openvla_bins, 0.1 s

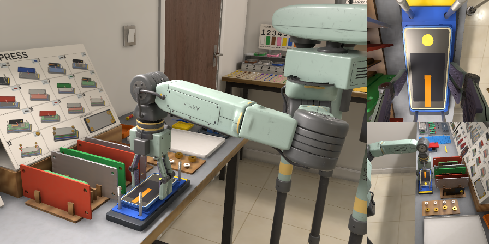R -81 157 853, -3 95 31, 89 17 -42, 74. Base. Camera 1306, 3 -95 -31

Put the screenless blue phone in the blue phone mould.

129 128 128 126 128 126 131 128 128 128
